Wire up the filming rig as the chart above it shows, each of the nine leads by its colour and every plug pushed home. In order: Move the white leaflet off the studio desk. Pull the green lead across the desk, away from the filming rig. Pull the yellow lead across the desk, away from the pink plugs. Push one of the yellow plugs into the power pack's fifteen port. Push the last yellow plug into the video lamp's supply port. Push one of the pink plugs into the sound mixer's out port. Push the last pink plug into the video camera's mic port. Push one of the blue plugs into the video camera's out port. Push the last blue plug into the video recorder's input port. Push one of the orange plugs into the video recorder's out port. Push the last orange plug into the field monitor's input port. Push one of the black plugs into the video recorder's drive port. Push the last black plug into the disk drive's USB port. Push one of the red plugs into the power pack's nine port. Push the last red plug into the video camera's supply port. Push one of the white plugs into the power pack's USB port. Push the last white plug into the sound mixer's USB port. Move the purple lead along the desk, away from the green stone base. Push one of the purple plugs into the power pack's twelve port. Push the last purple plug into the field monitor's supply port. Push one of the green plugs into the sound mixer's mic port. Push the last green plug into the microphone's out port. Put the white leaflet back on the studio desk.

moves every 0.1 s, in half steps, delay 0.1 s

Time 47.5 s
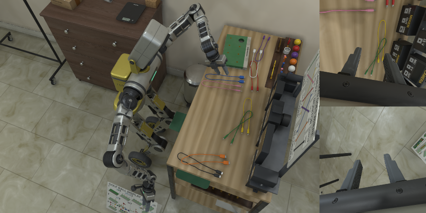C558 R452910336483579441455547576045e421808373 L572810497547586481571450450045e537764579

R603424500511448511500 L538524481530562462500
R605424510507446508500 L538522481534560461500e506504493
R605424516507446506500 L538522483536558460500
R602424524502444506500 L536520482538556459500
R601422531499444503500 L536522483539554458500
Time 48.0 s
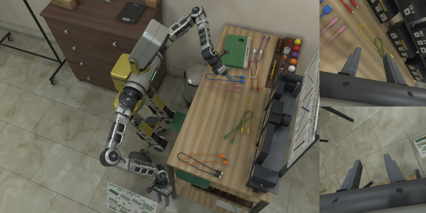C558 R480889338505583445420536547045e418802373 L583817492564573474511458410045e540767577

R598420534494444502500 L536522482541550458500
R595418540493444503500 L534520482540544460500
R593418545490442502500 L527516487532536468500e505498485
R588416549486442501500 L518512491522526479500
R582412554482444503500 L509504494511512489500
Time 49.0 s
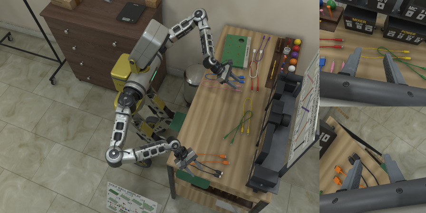C558 R526842366556570456422526442045e425798371 L593823487575558468460500408045e542768572

R548408578466446501500
R542414578464450501500
R533430562470460499500
R524452544478470500500
R513476523489484500500
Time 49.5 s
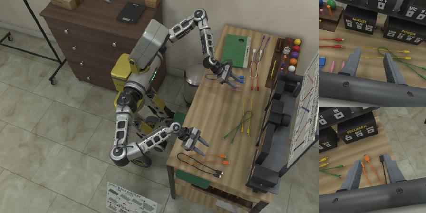C558 R538820385574558465456502410045e433793371 L593823487575558468460500408045e542769573

hold
hold
R499500498
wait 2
R515506516498490490530 L504500526
R530514533496478478500 L509500555
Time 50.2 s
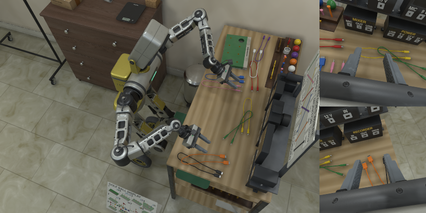C558 R539818387575557467460500408045e434792371 L593823487575558468460500408045e542769573

R547520552492466469500 L514500583e472538586
R557524568492458464500 L517500603e458554605
R566530579494454470500 L520502615e445564606
R571534586496454480500 L520500615
R578536587498456494500 L519502613
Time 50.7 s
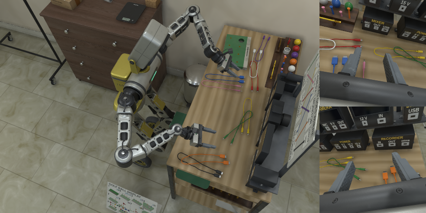C558 R552823402594534492491501400075e438798371 L596822510575557468460500408045e533780596

R581538590498458507500e601490516 L518500605
R584536592496462517500 L514500585
R583536590495468521500 L511500560
R582536588494474522500 L506500530
R582534588493478520500
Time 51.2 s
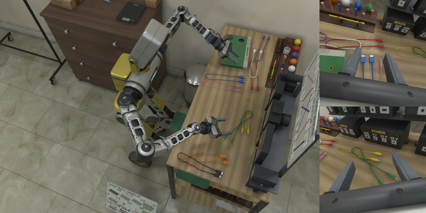C558 R574834427588540526528500404075e466794377 L600823535575558467460500408045e517792612

R582534586492482518500
R581534584493488516500
R580532582494492513500
R577528579497496508500
R564518563496498501500e556504620
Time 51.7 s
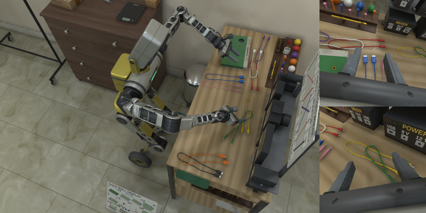C558 R595845450575556536543501410075e497776408 L601823536575558468461500408045e516792612

R544514545498498501500e533522573
R522506523498500501500e514516531
Re503504507 L500498500499500498500
L500500500
hold
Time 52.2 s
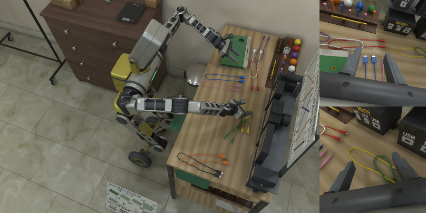C558 R605848461573558536545500411075e506778426 L601822536575557468461500408045e516793612

hold
hold
R518522512500504500460
R535546523500508500460
R536562526500510500460
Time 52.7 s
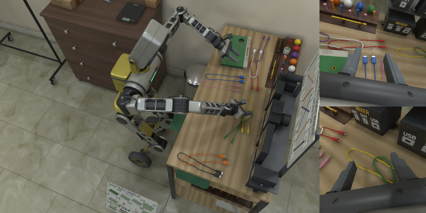C558 R608851463574557535543500410054e507780428 L600822536576557468461500408045e516793612

R529562519500510500475
R515552511
R506538504
R500520500
hold
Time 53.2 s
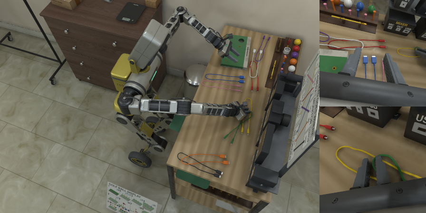C558 R613865466576558531538500408014e510797435 L601823536576557468461500408045e516793612

hold
R500500500500500500487
hold
hold
hold
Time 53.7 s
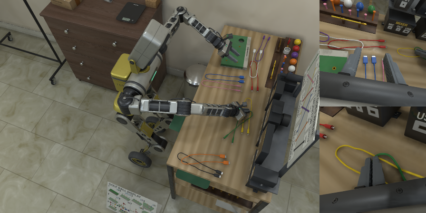C558 R613865466576557531538500408003e510797435 L601823536576557468461500408045e516793612

hold
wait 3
R499478498
R496454495
R486432482500498500500
R474416467
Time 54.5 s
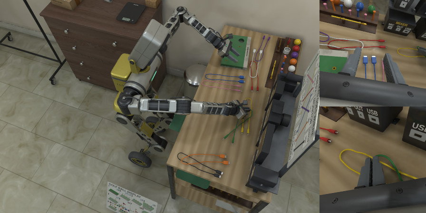C558 R612858465576557531538500408003e510793434 L601823536576557468461500408045e516793612

R468400457500496500500
R464394454501496502500
R462390453501496502500
R461390451500496500500
R463390450500494500500
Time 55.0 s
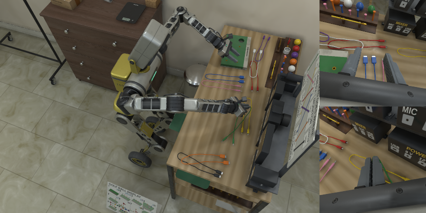C558 R603830453575557533541500409003e501767422 L601823536576557468461500408045e516793612

R464390452
R462390453501496502500
R457394452501494502500e438454464
R451408453500492500500e436470452
R442422456500488500500e433482440
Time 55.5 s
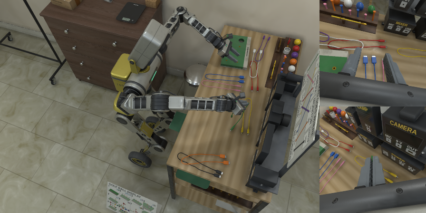C558 R592800440573557537545500411003e484750414 L601823536576557468461500408045e516793612

R428442460500484500500e429496429
R414458461500480500500e423512421
R400478464501474502500e418536412
R390494466501470502500e416558408
R382506467500468500500e415574411
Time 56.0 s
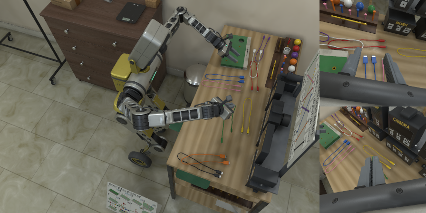C558 R568788429565557550561500421003e464751394 L601823536575557468460500408045e516793612

R379512471500468500500e414572429
R384516479501468502500e421556454
R399520495501470502500
R435528530501480502500
R470538566500490500500
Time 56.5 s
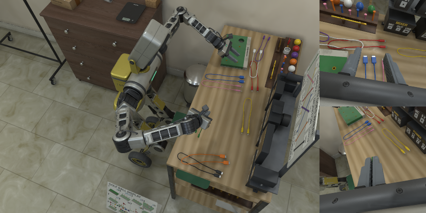C558 R539792424550557565580500439003e442767377 L600823536575557468460500408045e516793612

R496546592500494500500
R506550603e540478514
R511554603
R510556601
R509560600
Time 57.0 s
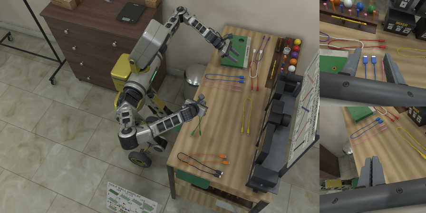C558 R538806450547557567582500443003e448765379 L601823536576557468461500408045e516793612

R509564598
R510568595
R511572593
R509576587
R509582582
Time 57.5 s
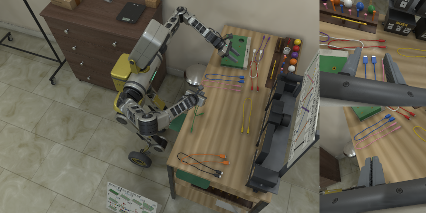C558 R541824477547557567582500443003e469758391 L601823536576557468461500408045e516793612

R509588578
R508592574e591528582
R508594570e583544579
R509594565e574554578
R508586557e560556569
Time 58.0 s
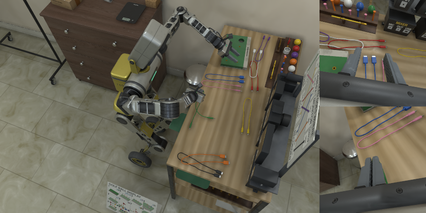C558 R542846495547557567582500443003e494763413 L601823536576557468461500408045e516793612

R506574547e545556553
R503556535e530546538
R503538523e519532527
R502520510e510516513
Re502504506
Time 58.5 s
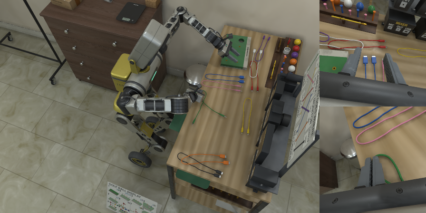C558 R544864508547557567582500443003e505776426 L601822536576557468461500408045e516793612

hold
R500500500
R500500500500500500514 L503502497500502500530
L508512477500508500500
R500496500 L518526454500514500500
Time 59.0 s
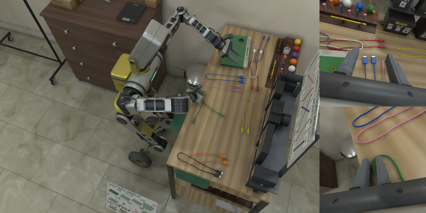C558 R544864508547557567582500443017e505777427 L601823536575557467459500409069e516793612

R500474500 L528540429500522500500
R500450494500504500529 L533552409500530500500
R500442461500514500500 L536558402500532500500
R499446427500526500500 L536558400500532500500
R500454403500534500500 L534554402500532500500
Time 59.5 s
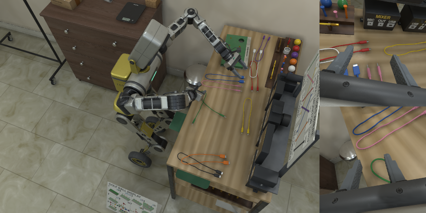C558 R544854502552557563577500436046e502768426 L610836513565557450438500421075e531787600

R500462390500540500500 L532552408500532500500
R500466382500542500500 L527542427500526500500e544492422
R499466378500544500500e442470435 L521526449499516498500e529514450
R499466378500544500500e436490414 L511514474499508498500e515518477
R496466377500544500500e428500410 L505504491
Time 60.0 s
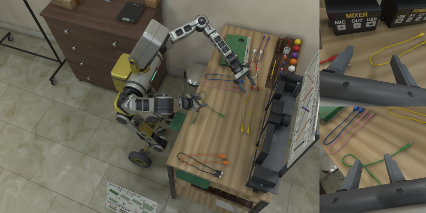C558 R543843471572557539548500412046e487754413 L617847493551557436422500437075e545785579

R496466377498544501500e421506415
R498466376498544501500e417514421
R500468375500544500500e415522428
R499466373500546500500e416530434 L500500500
R497466374499546503500e419540442
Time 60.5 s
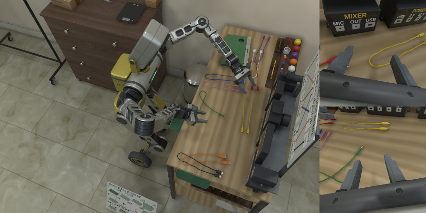C558 R543834437582557507508500400046e465757390 L617847493551557436422500438075e546786578

R497464374498544501500e424548449
R496466377500544500500e433558456
R494468382500542500500e445560464
R495476405500534500500e465548477
R497482432500524500500e480530488
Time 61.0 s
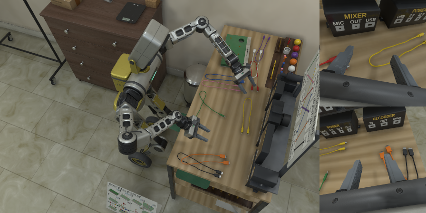C558 R541824404578557474468500405046e445770376 L617847493551557436422500437075e545786578

R499490464498514501500e493516494
hold
hold
hold
L508526488500500500460e508524488
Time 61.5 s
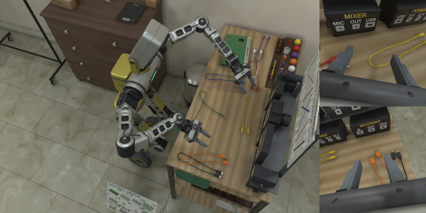C558 R541822397575557467460500408046e443775374 L617847493551557436422500437075e546786578

L516552476500500500460e515550477
L516566474500500500460e517562472
L514564481500500500475e509554473
L507552491
L503536497
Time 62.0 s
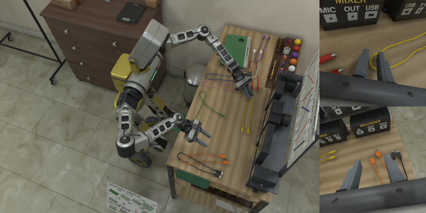C558 R541823398575557467460500408046e443775374 L620862488551558436422500438017e549798572

L501518502
L500506500
hold
L500502500500500500483
hold
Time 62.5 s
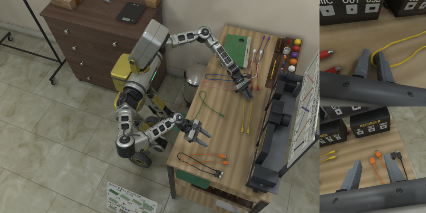C558 R541822398575557467460500408046e443775374 L620865488551557436422500438017e549801571

hold
hold
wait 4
L499484503
L494468502
L492456501
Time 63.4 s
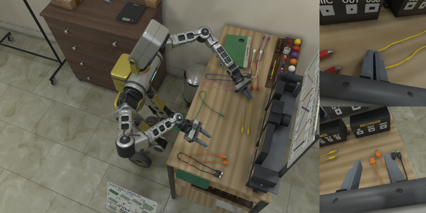C558 R541823397575557467460500408046e443775374 L620864488551557436422500437002e549800572

L487460501500498500500
L479474502500494500500
L474490504500490500500
L473498507500488500500
L469498508500484500500
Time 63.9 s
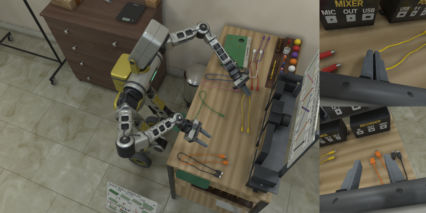C558 R541822397575557467460500408046e443775374 L615856489554558439425500434002e547798577

L455498511500478500500
L441498515500470500500
L435498515500468500500
L435498515500468500500
L436500517500468500500
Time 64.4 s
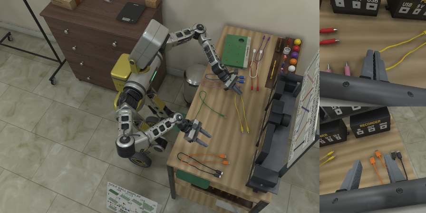C558 R541822398575557467460500408046e443775374 L602855492567558452442500419002e542807585

L436502517500466500500
L435502515500466500500
L433502516500468500500
L431502517500468500500
L431502517503468501500
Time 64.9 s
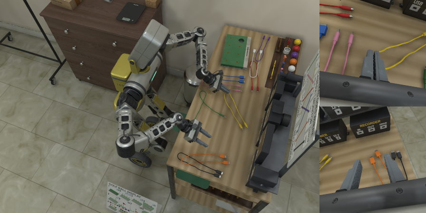C558 R541823397575557467460500408046e443775374 L584855497578557475469500405002e543812582

L431504517503468501500e518516448
L433506516503468501500e518516443
L438508516503470501500e513526445
L447516513503476501500e506530450
L466526507503484501500
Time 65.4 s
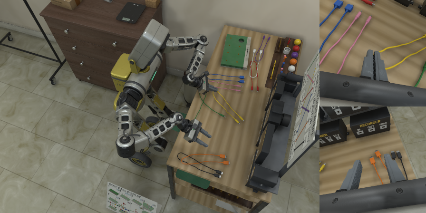C558 R541823397575557467460500408046e443775374 L565855502582557499499500400002e546818569

L484534502
L496538501500498500500
L498536501
L500520500
L500506500
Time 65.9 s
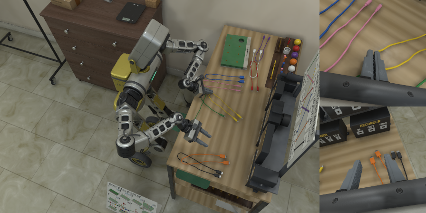C558 R541822398575557467460500408046e443775374 L561864503582557505506500400001e546824565

hold
hold
R516508517495502487530e533516502 L500500500500500500512
R533518541487506473500e572524504 L500496500
R549528564481508462500 L502476499
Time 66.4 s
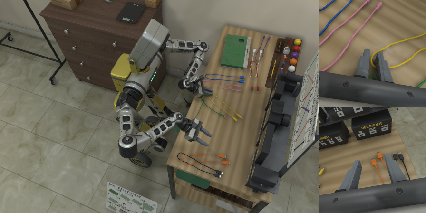C558 R543824400578551464459499409063e445776374 L561864503582557505506500400013e546824565

R560530581478508455500 L505452502500502500531
R565534593481508458500 L522434511500508500500
R567536594485510467500 L543424522500516500500
R567536594491510482500 L562424531500524500500
R569538593499510496500 L570428537501530502500
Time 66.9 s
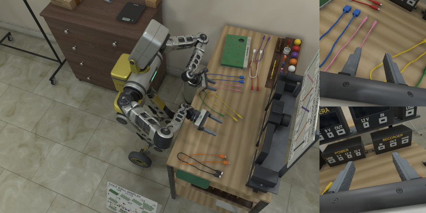C558 R560833423586516451451500413076e484788389 L567849506582557498497500400044e546815573

R570538590507510512500e575532597 L573428538500530500500
R572540590517510526500 L573428538500530500500
R573540587526508537500 L572430536500530500500
R569538582528508543500 L568434535500528500500
R556528566526506537500 L554448528499524498500
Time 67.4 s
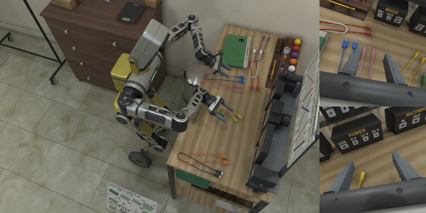C558 R580844448575539446442500419076e504798415 L587829516578558476470501405044e532800599

R539520545522502528500 L538464519497516499500
R520510522513500516500 L518480508500508500500
R507502506
hold
hold
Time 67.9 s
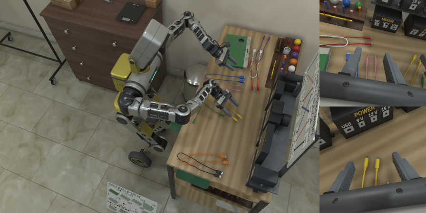C558 R587848456565558450439500420076e508801427 L594822520575558468460501408044e527797605

hold
R511524489500516500460
R522548479500532500460
R522562479500532500460
R517564483500526500500
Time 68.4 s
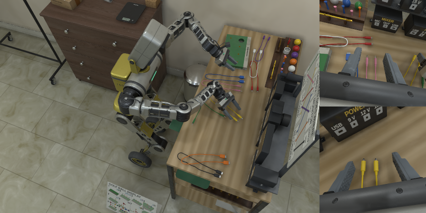C558 R590854453557558441428500430076e509805433 L594823520575558468460501408044e527797605

R509552490499514498500
R503536497499504498476
R501520497
hold
hold
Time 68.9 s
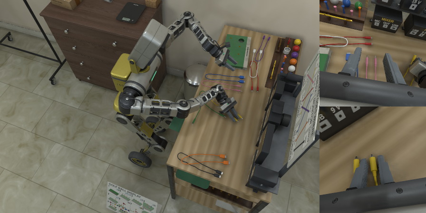C558 R592865451552557436422500437021e509813443 L594823520575558468460501408044e527797605

R500500500500500500479
hold
hold
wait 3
R494476507
R488452509
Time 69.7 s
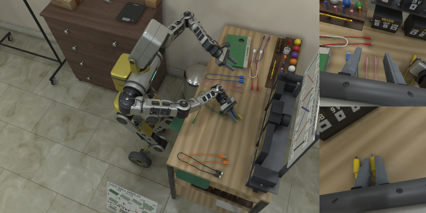C558 R592864451552557436422500437010e509813443 L594823520575558468460501408044e527797605

R481450486500494500500
R473464455501486502500e492460404
R465478423501480502500
R464490404500474500500
R488498406500470500500
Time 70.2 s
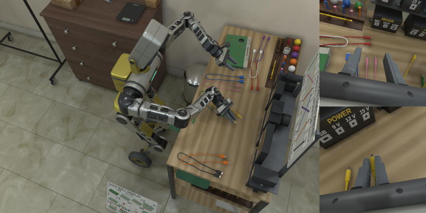C558 R585854441559557443431500428010e507804424 L594823520575558468460501408044e527798605

R521500418500466500500
R558502436500464500500
R581502450500464500500
R578506463500474500500
R562510473500486500500
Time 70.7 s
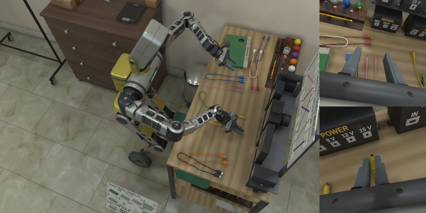C558 R597854422574558464456500410010e498802404 L594823520575558468460501408044e527798605

R548514481
R539514484
R522508491
hold
hold
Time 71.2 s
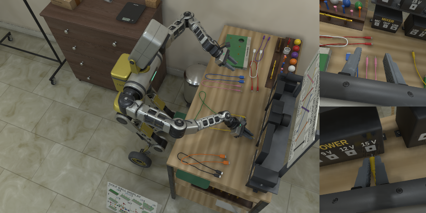C558 R607857418575558467460500408010e501805410 L594823520575558468460501408044e527798605

R500502500
R500502500
hold
hold
R509500496
R519500494
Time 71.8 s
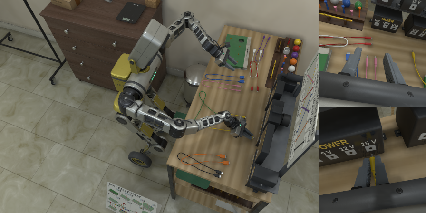C558 R607857418575558467460500408010e501805410 L594823520575558468460501408044e527798605

R519500494
R515500494
R513500495
R513500495
R517500493
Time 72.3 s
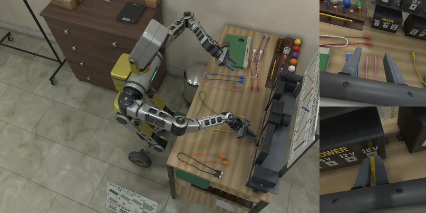C558 R611857416575558467460500408010e503806414 L594823520575557468460501408044e527798605

R519500493499498498500
hold
hold
R507500497
hold
